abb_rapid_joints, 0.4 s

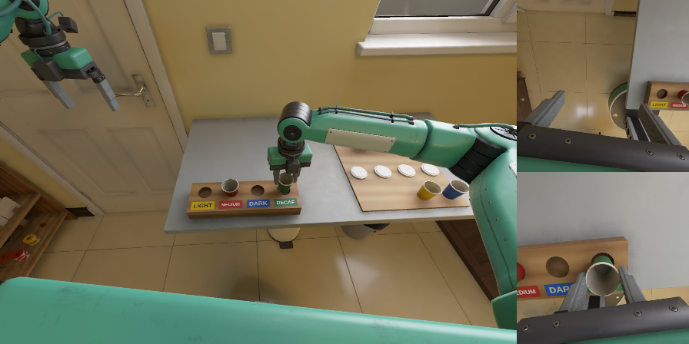R joints 84 25 -89 106 84 -90 68, 520 -39 99, 0 0 -100, 23 -97 0, 47. L joints 115 69 -97 97 -79 105 -151, 544 465 310, 0 0 -100, 0 -100 0, 110. Torso joints 653. Base. Camera 133 9 580, 65 6 -76, 9 -100 0
T_ROB_R: MoveAbsJ [83.7,25.3,-89.2,106.4,83.5,-89.8,67.9], vmax, fine, tool0;
T_ROB_R: g_MoveTo 46.6;
T_ROB_L: MoveAbsJ [115.0,69.0,-96.8,96.6,-79.1,105.3,-151.4], vmax, fine, tool0;
T_ROB_L: g_MoveTo 110.0;
Set_torso [653.3];
Set_base [0.0,0.0,0.0];

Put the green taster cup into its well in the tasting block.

T_ROB_R: MoveAbsJ [81.8,25.1,-90.3,105.7,81.3,-88.3,67.5], vmax, fine, tool0;
T_ROB_R: g_MoveTo 45.2;
